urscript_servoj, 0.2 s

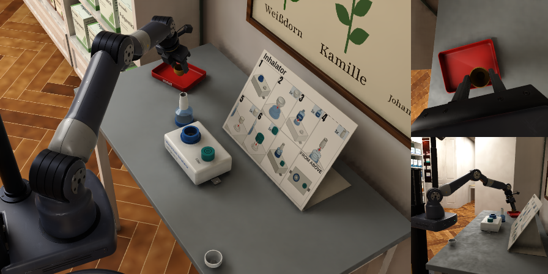R joints -48 69 34 -7 55 -162, 569 527 77, 31 20 -93, 54 -84 0, 43. Torso joints 502. Camera 53 -981 1217, 28 68 -68, 93 -38 0
servoj([-0.8305, 1.2096, 0.6001, -0.1147, 0.9597, -2.8319])
rq_move(154)
set_torso([0.502])

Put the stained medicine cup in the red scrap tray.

servoj([-0.8301, 1.2125, 0.5975, -0.1148, 0.9599, -2.8321])
rq_move(162)
